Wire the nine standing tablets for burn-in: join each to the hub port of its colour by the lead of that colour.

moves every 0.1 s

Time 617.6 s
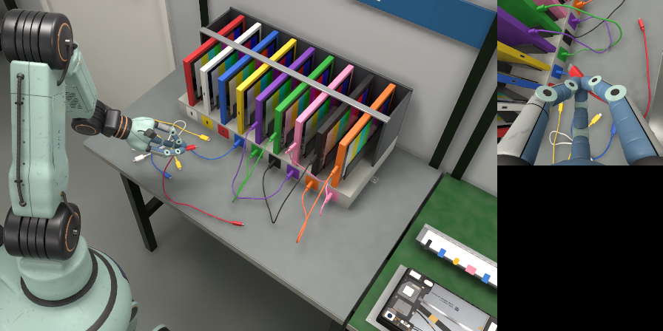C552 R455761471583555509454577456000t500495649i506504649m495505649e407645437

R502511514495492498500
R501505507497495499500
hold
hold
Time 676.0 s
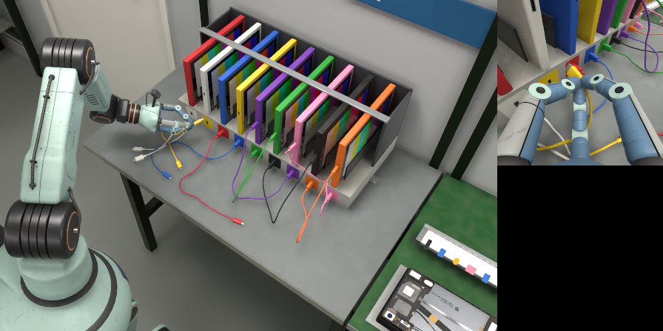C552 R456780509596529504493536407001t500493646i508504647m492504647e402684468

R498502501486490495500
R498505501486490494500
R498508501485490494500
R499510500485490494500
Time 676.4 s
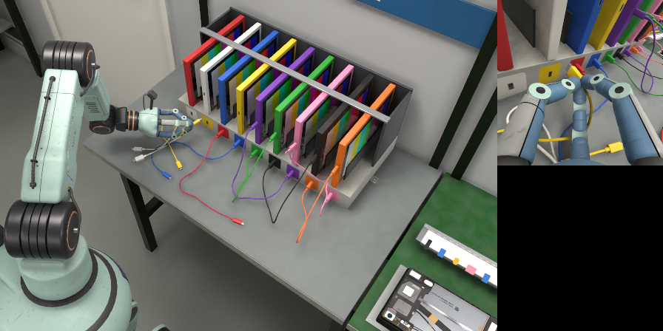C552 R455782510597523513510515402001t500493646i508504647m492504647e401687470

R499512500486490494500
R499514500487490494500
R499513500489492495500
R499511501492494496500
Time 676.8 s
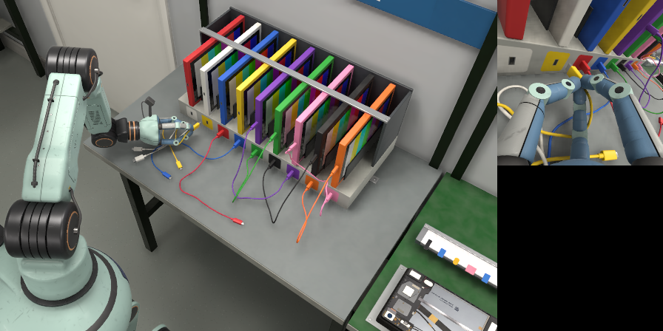C552 R455787510596518522523496403001t500493646i508504647m492504647e401693472

R503511504495496498500
R507509507
R507507506
R505504505
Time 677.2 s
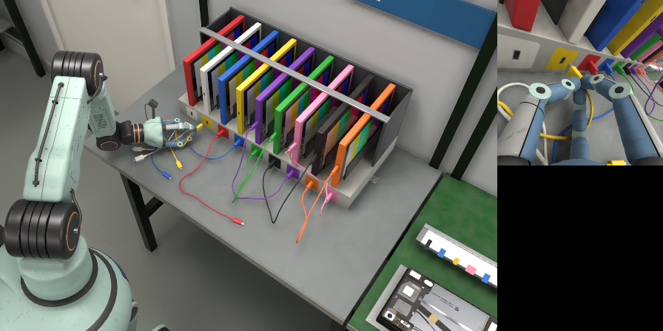C552 R457791513596517523525492403001t500493646i508504647m492504647e403697473

hold
hold
hold
R501501501
R502502503499501500500
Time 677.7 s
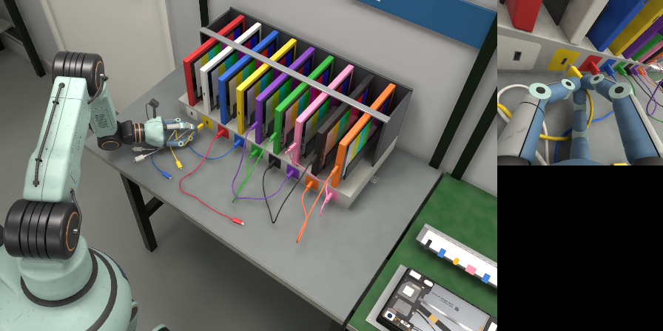C552 R457791513596518524525492404001t500493646i508504647m492504647e403697473

R502502505499501501500
R502501505
R502500503
R502500502
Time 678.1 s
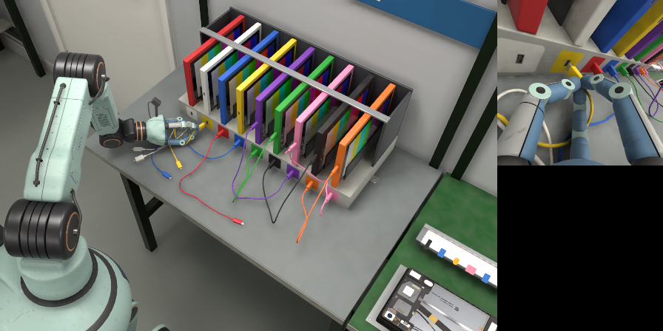C552 R458792515596519522524492403001t500493646i508504647m492504647e404698473

R502500502
R501500502
R501500502
hold
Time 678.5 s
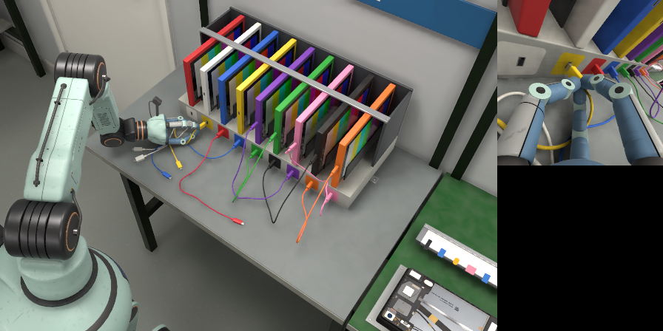C552 R459792516596519523524492403001t500493646i508504647m492504647e404698473

R502499501
R503499501
R503499501
R502499501
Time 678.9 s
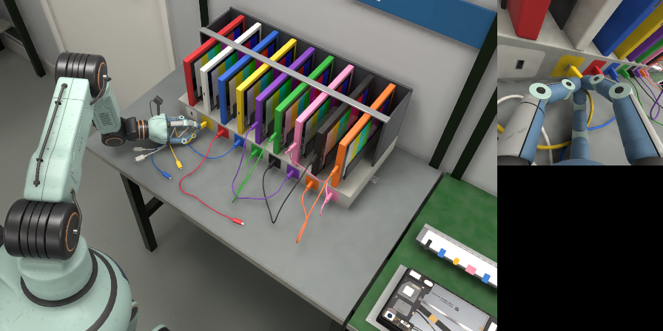C552 R460792516596519523524492403000t500493646i508504647m492504647e405698473

R502500502499499499500
R502502503498499499500
R502503504498500499500
R502504504498500498500
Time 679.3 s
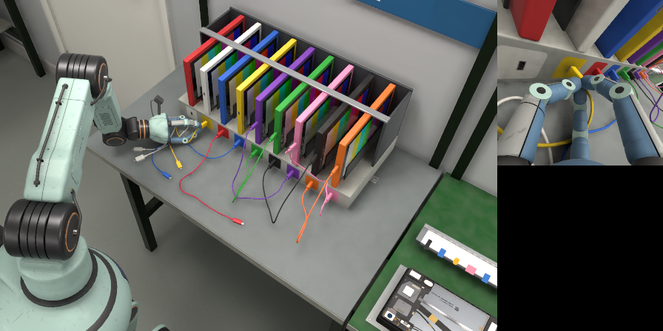C552 R460792517596518523525489404000t500494646i508505647m493505647e405699473

R503504504498499498500
R504503504498499499500
R504502504
R504501504
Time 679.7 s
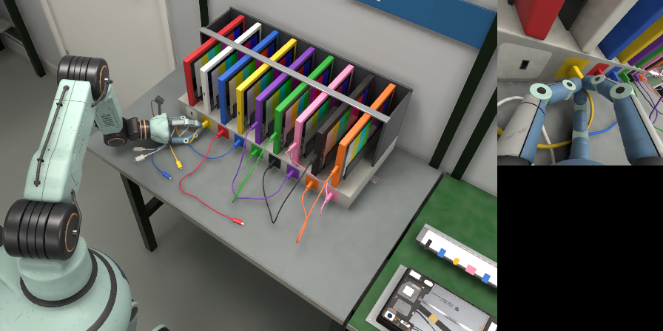C552 R460793518596517523525486404000t500495646i508505647m492505647e405701474

R504501504
hold
hold
R503501502
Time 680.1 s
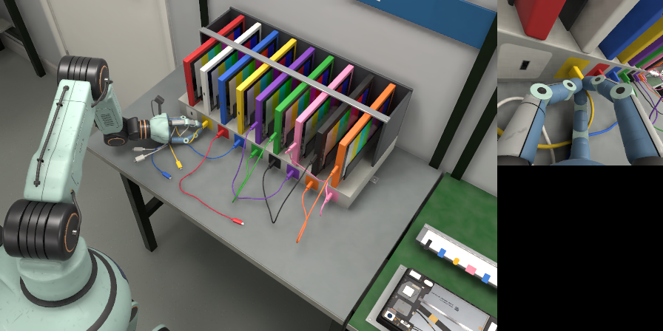C552 R460793518596517523525486404000t500495645i508506647m492506647e405701474

R502501501
R500501500
R500501499
R499501498
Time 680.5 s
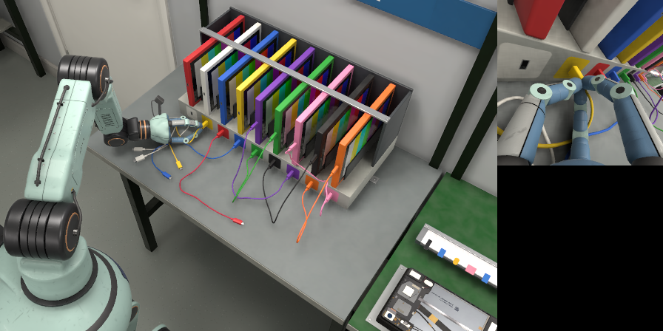C552 R460793518596517523525487404000t500495645i508505647m492505647e405701474

R498501497
hold
Ri492496496
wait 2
R498500498t500503498i494497496m506497496
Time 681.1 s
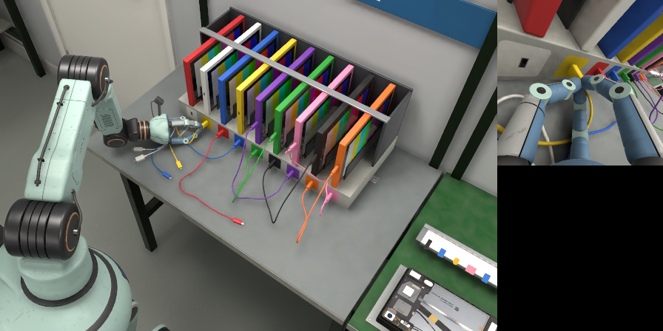C552 R460793517596517523525487404000t500494646i508504647m493504647e405701474

R498498499t500497500i499500498m500500498
R496497500t500490501i506504500m494504500
R492496501t500489501i508505501m492506500
R487495502m493506499
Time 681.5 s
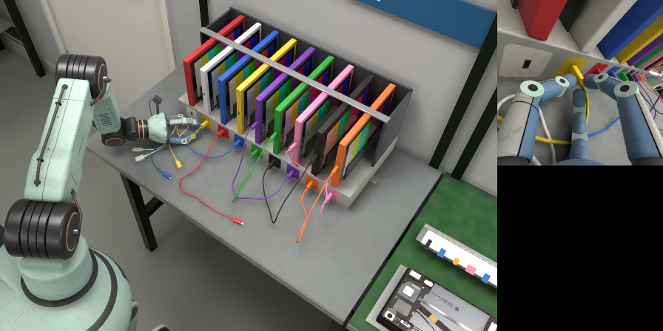C552 R458792518596517523526486404015t500484647i513507646m486507647e404700473

R482494502t500496500m495505499
R478487501
R478482501m499501500
R486487501
